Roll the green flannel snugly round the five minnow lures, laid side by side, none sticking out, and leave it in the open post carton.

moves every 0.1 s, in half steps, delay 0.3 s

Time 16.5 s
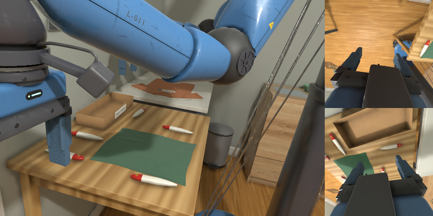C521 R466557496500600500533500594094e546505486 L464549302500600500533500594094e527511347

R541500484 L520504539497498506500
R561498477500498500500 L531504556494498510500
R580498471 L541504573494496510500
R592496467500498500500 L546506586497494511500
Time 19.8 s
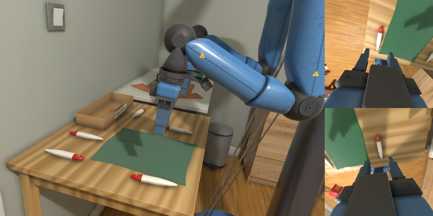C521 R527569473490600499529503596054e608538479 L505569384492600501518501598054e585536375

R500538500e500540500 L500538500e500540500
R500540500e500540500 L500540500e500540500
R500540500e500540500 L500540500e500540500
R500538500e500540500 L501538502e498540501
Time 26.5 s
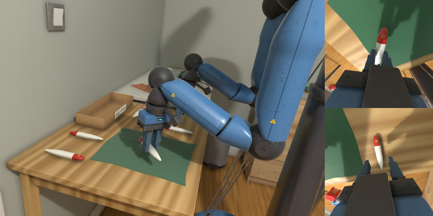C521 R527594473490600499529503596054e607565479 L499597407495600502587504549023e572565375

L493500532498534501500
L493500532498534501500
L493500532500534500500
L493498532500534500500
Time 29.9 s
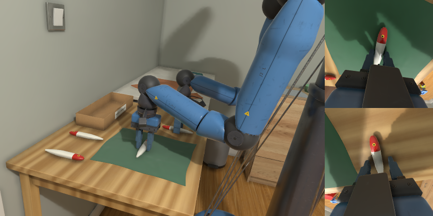C521 R528611473501600500529500596046e606565478 L493610428500600500596500473030e558564384

hold
L500494500
L500482500
L500464500501500502500
L497442499502500503500
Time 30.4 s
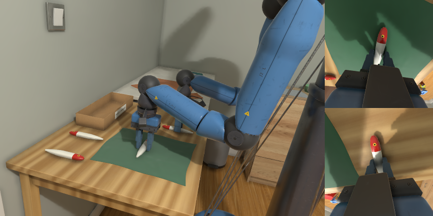C521 R528611473501600500529500596023e606565478 L493610428500600500596500473030e558564384

R500494500 L489440497503494505524
R500484500 L475454493504482507500
R498464497499500503500 L464472488506472506500
R494442490500500504500 L454488484503466501500
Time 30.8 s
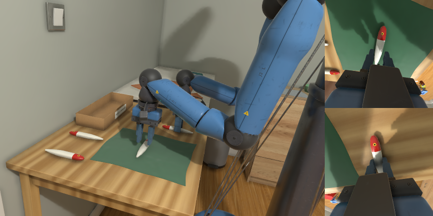C521 R528611473501600500529500596023e606565478 L493602428499600501596501473030e558564384

R491444484503492505500 L452496483499464498500
R487464482506478506500 L452498483499464498500
R483482478507468505500 L452498483501464497500
R483492473509466504500 L452498483501464497500
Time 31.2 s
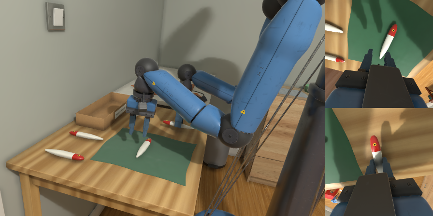C521 R527603472498600500529500596023e605565478 L486595425495600503600505492044e554563385

R481496470510466501500 L452496483498464497500
R480498468510466501500 L452496483498466497500
R479498466510466501500 L450498484498466497500
R479498466508466502500 L452498483498464497500
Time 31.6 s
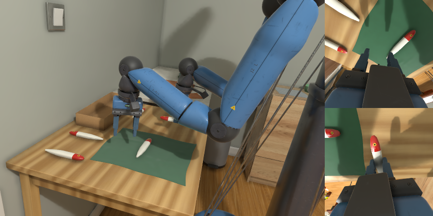C521 R524597467494600505508496600023e602565478 L475595422497600502598503521054e545561388

R479500466507466505500 L452496483499464498500
R479500466508466507500 L452496483500466500500
R478498464510466506500 L453496485500466500500
R478498464509466504500 L452496483500464500500
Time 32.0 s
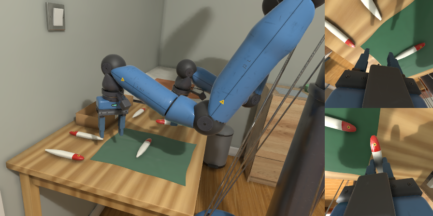C521 R519597459491599510481488598023e597564476 L464595418500600500589500546054e536557390

R478498464507466505500 L452498483500464500500
R477500467507466505500 L452498483501464502500
R479500466509466504500 L452496483499464503500
R478498464510466506500 L452496483498466501500
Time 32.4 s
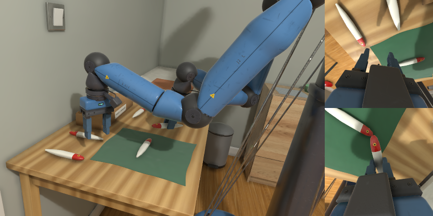C521 R514597451484598514457480588023e594564474 L453594414501600500572500569054e527553390

R478498464508466507500 L452496483500466500500
R478498464507466505500 L452496483501464502500
R478498464507466505500 L455498486501466502500
R479498463509466504500 L459498489500472500500
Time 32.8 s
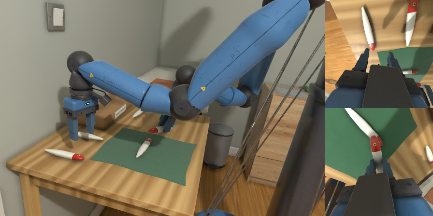C521 R509597443476596516436472572023e591563471 L442594410500600500551500586054e518548390

R479500463509466504500 L469496490500478500500
R479500466507466505500 L480496493500486500500
R481502470507468505500 L491500496500492500500
R485508474507474505500 L497498499
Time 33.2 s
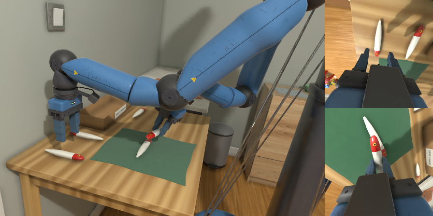C521 R504597435468594515421465551023e588563468 L432593407500600500527500596054e509542390

R491514480505484504500
R495520491501494502500
R498518497
hold
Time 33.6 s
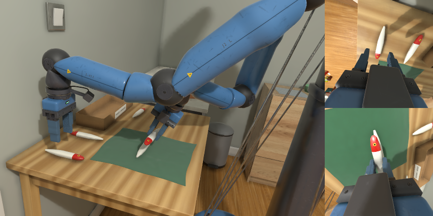C521 R500598428462592512413460529023e587562466 L429593406501600500520500598054e507539389

hold
hold
hold
R501508502 L501510502
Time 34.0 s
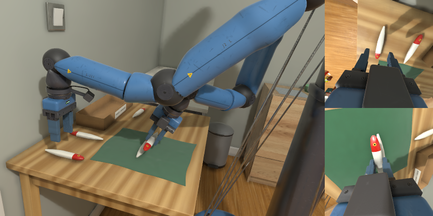C521 R500601427461591512412459526023e587562466 L429593406500600500520500598054e507539390

R499518503 L501524502
R499524503 L501538502500502500500
R500526500 L501550502
R500524500 L501554502
R500518500500500500510 L500548500
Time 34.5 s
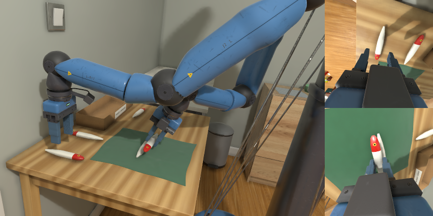C521 R500603427461591512412459526023e587562466 L429596406501600500520500598054e507540390

R503508501500500500507 L500536500
L500526500
L500512500
R500500500 L500502500
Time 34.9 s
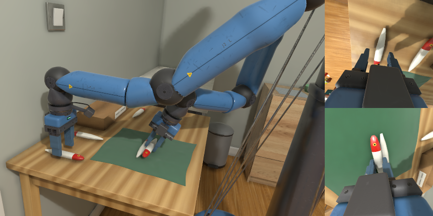C521 R499608427461591512412459526023e587562466 L429607406501600500521500598054e507539390

hold
L500500500500500500461
hold
hold
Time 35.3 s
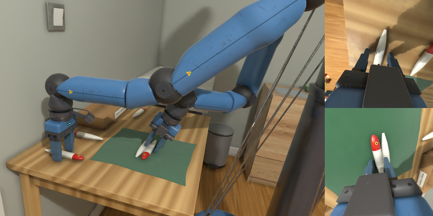C521 R500609427461591512412459526030e588562466 L429611406500600500521500598054e506539390

hold
hold
hold
hold
hold
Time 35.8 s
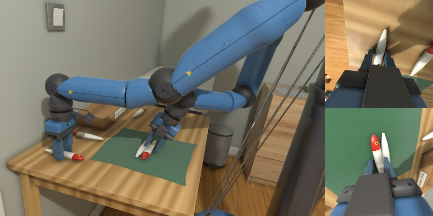C521 R500609427461591512412459526030e588562466 L429611406500600500521500598029e506539390

R500494500
R500484500
R500468500
R501448502
R496442521499500498524 L500494500
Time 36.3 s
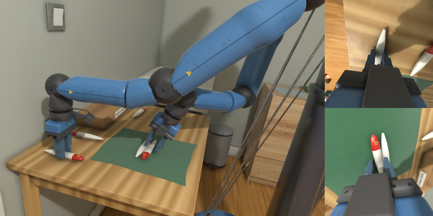C521 R500608427461591512412459526030e588562466 L429611406500600500521500598023e506539390

R488454552498500492500 L500484500
R484470578498502488500 L504466503
R481486593497502486500 L509446504
R480496596495502487500 L518446504499508503500
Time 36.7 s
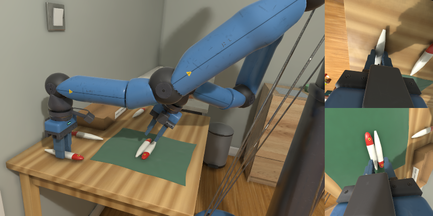C521 R499597431462592511412461526030e587562466 L429610406500600500521500598023e506539390

R480498596496502489500 L531460506496520505500
R480498596498502488500 L541478507494528506500
R480498596497502486500 L548490508495532507500
R480496596495500487500 L552498512495532507500
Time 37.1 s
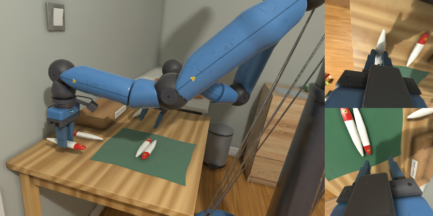C521 R494594451472596508409471529054e584562470 L432599407498600500526501597023e510542390

R481496598498502488500 L554500511495532507500
R481496598498502488500 L554500511495534507500
R482498595498502488500 L554500511495534507500
R480498596498502488500 L555500513495534507500
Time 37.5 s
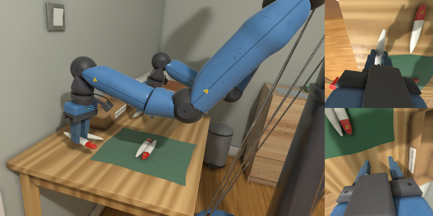C521 R489594473482598505406481530054e577560475 L443597410492600497548507588023e522551390

R480496596495502487500 L555500513495532507500
R483496588496502489500 L553500514495532507500
R485496575499500489500 L552500512495532507500
R487496555501500493500 L552500512495532507500
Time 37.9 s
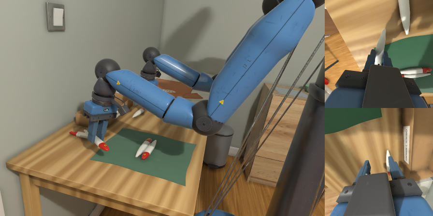C521 R485594494492600502405492532054e567557482 L455597412485599496568514572023e535558388

R493496536500502496500 L555500513495534507500
R497498520 L555500513495534507500
R498498505500500500500 L555500513496532509500
L553500514496532509500
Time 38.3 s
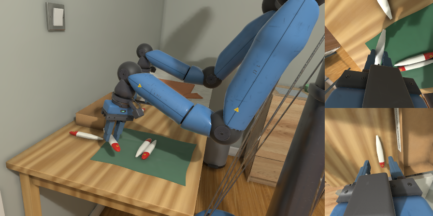C521 R481593510500600500405500532054e558551490 L467597415478597497583521552023e548562386

L553500514495534507500
L555500513495534507500
L555500513495532507500
L553498514495532507500
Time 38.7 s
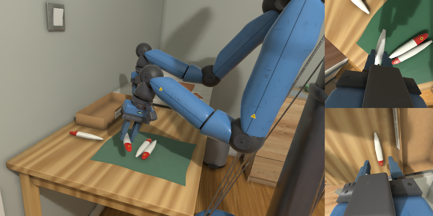C521 R481593511500600500405500532054e557550491 L479597418470596500592528528023e561564381

L553498514495532507500
L553500514496534509500
L553500514498534508500
L548504512497528506500
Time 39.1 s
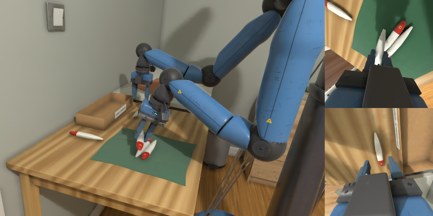C521 R481593511500600500405500532054e557550491 L491597422465594504594535503023e572565374

L538512511496524505500
L525518507497516504500
L513520502
L504518500
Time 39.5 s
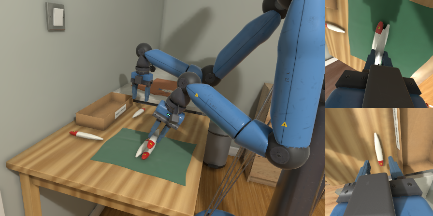C521 R481593511500600500405500532054e557550491 L503597425461592509589540480023e580563366

hold
hold
hold
R500510500 L500508500
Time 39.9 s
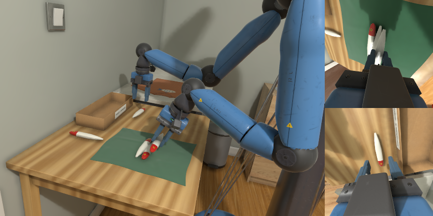C521 R481593511500600500405500532054e557550491 L505601425461591511588541475023e582562362

R500524500 L500518500
R499540498 L500524500
R499550498 L500526500
R500552500 L500524500
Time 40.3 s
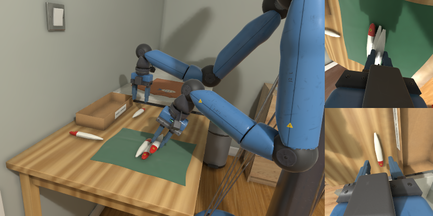C521 R481595511500600500405500532054e557550491 L505603425461591511588541475023e583562362

R500548500 L500516500500500500510
R500538500 L500508500500500500507
R500526500 L500502500
R500514500
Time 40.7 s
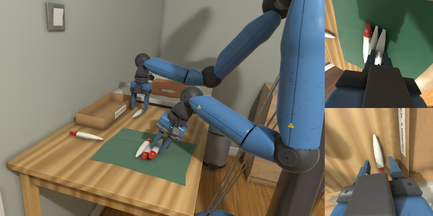C521 R481606511500600500405500532054e558551491 L505608425461591511588541475023e583562362

hold
hold
R500498500500502500461
hold
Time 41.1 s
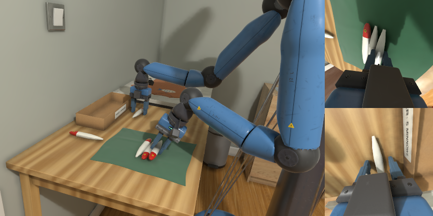C521 R481611511500600500405500532054e558551491 L505609425461591511588541475023e583562362

hold
hold
hold
hold
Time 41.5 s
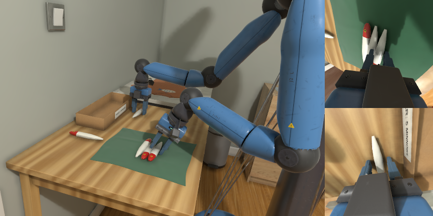C521 R481611511500600500406500533039e558551491 L505609425461591511588541475030e583562362

L500498500
L500488500
L500474500
L497452499
R500498500 L492436498502498499524
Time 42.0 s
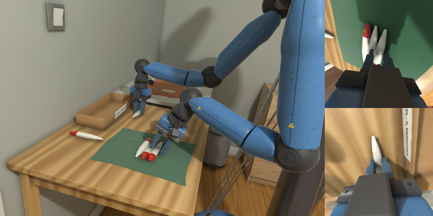C521 R481611511500600500406500533023e558551491 L505609425461591511588541475030e583562362

R500488500 L477446497503486496500
R500474500 L460468495503474494500
R500454500 L449486494504468491500
R502438495 L445496492504466491500
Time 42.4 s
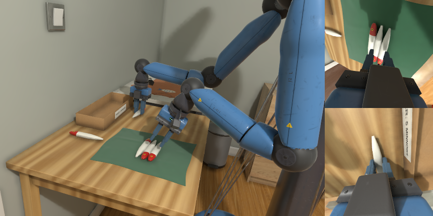C521 R481611511500600500406500533023e558551491 L504599425461591511588541476030e582563363

R505434472 L444498490504464491500
R509442447500498500500 L445498492505464493500
R513466421 L445498492505466493500
R517490403499498498500 L445498492504466491500
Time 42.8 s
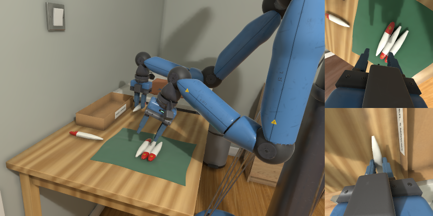C521 R481601510500600500406500533023e558551490 L494595423465593506593536498054e574564373

R518500398 L443498493504466491500
R518502398499498498500 L443498493505466493500
R517502396 L443496493505464493500
R517500396500498500500 L446496494505464493500
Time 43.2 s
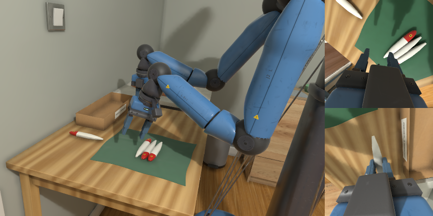C521 R484593494500600500405500532023e561553484 L481595421470596500592529525054e562564381

R518500398 L446498494505466493500
R518500398498498501500 L446498494504466491500
R518500398 L444496495504466491500
R517500396499498498500 L444496495505466493500
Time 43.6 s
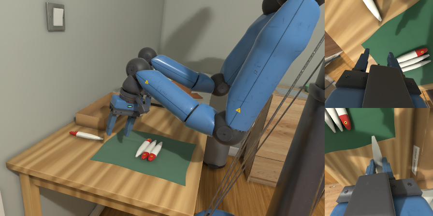C521 R488593471500600501405500531023e565556476 L468594420477597497584521551054e549562387

R517500396 L446498494505466493500
R518500401498498501500 L445498492505466493500
R515510416498498501500 L444496495507466492500
R510522437 L445496496507466492500
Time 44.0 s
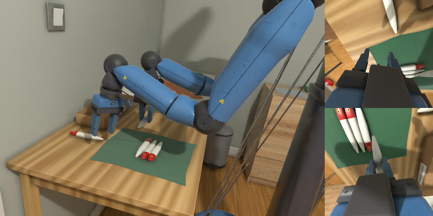C521 R492593448500600501404500530023e567556468 L456594418485599495568514572054e535557391

R506526467 L445496496505466493500
R501522490 L445496496505466493500
R500512500 L451496495503470494500
R501504502 L459498496504474495500
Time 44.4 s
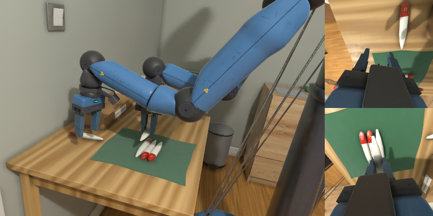C521 R496596429500600501404500529023e567555461 L443594417493600497548506588054e522550393

R503500501500498500500 L471498498503482496500
L485498497502490499500
R500498500 L495498498
L498498501
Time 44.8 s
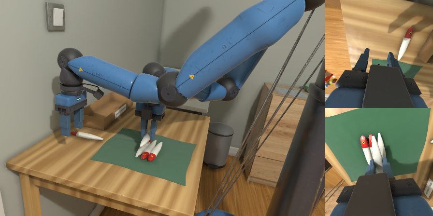C521 R496599428500600500404500529023e568555461 L432593416499600499526501597054e509541394

L499498503500500500500
hold
R500500500
R500508500
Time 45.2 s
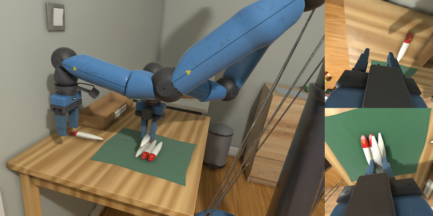C521 R496599428500600500404500528023e567555461 L430593415500600500521500598054e507539394

R500518500
R500524500
R500526500
R500522500
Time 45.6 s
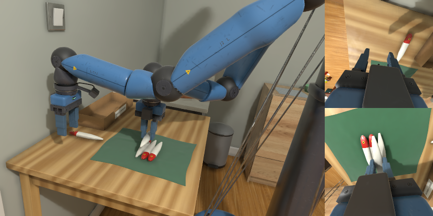C521 R496600428500600500404500528023e568555461 L430593416500600500521500598054e507538394

R500518500500500500510
R502510499500500500507
hold
hold
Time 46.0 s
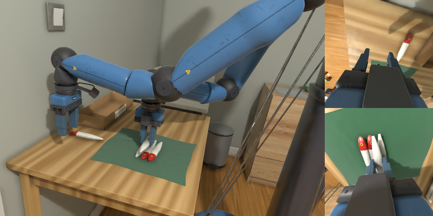C521 R496605428500600500404500528023e568555462 L430593416500600500521500598054e507538394

hold
hold
R500498500
R500488500
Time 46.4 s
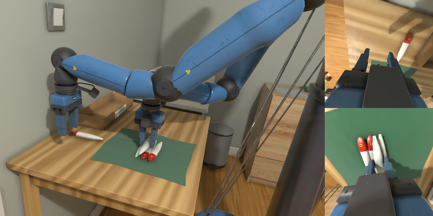C521 R496606428500600500404500528030e568555462 L430593416500600500521500598054e507538394

R501476502500500500503
R506460506
R515450510500496500500 L500500500500500500488
R533464523500484500500 L504500507498500501500
R550484536500472500500 L506500519496500500500
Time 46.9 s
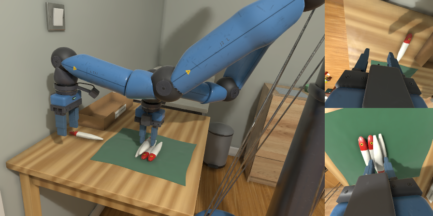C521 R496604428500600500404500528030e568555462 L430593416500600500521500598054e507538394

R559498545499468503500 L512502537492500502500
R564504549500466504500 L517504555490500503500
R567506550500466504500 L521508571486500503500
R567506550499466503500 L521508578484502504500
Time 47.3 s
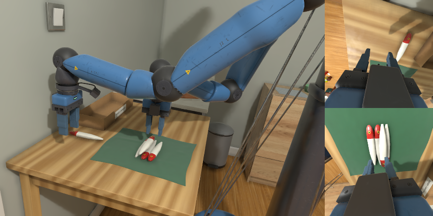C521 R503596433500600500401500516033e574558465 L431593418500600498521502598043e507538395

R564506549501466502500 L520514569486502503500
R566506548501466502500 L515522551489500501500
R566506548502468499500 L509534529494500501500
R562506545503468498500 L504540511
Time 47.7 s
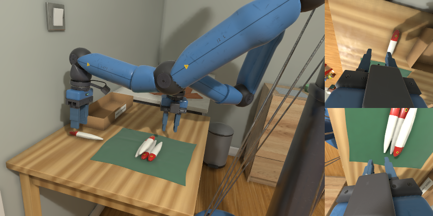C521 R517597444496600499401496490033e590563473 L435595432497599488521512597042e508536405

R555506540503472498500 L501544502
R546504534501476497500 L500544500
R532502524501484497500 L500536500
R519502514502490499500 L498524501
